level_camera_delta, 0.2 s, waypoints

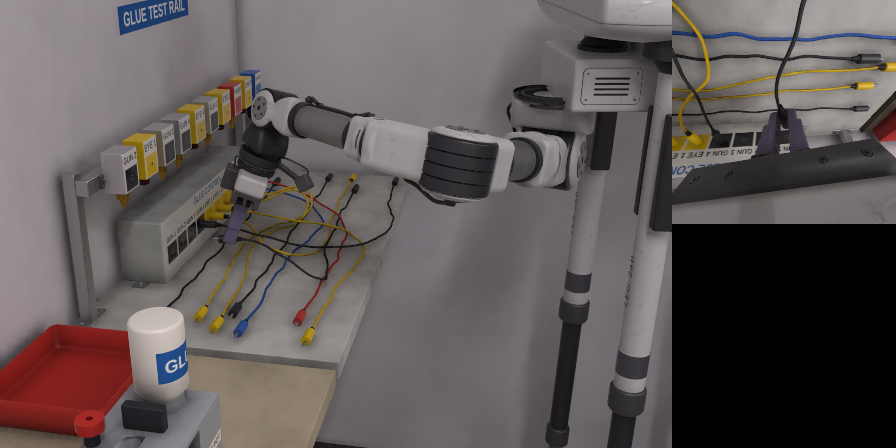R -178 493 1246, -37 93 -2, 5 0 -100, 12. Base. Camera 573, 0 36 93, 100 1 0

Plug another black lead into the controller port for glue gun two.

R479519531500520501488 B500500500
